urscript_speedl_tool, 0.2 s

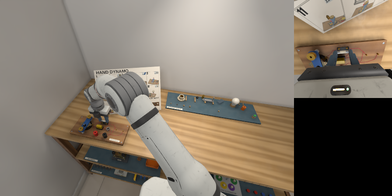R -268 675 485, 0 100 0, 97 0 -22, 37. Base. Camera 730, 0 71 71, 100 0 0

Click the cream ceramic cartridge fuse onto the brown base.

speedl(in_tool([0.000, 0.000, 0.020, 0.00, 0.00, 0.00]), a=5)
rq_move(193)
set_base([0.000, 0.000, 0.00])
